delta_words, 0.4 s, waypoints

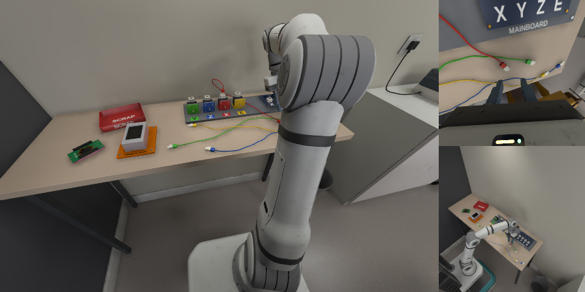R 250 319 534, 32 90 -29, 95 -28 17, 38. Base. Head -10 45. Camera 400, 0 71 71, 100 0 0

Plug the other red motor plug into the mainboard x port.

R left 1 down 11 away 3 tipnear 21 ccw 16 tipleft 1 B500500500
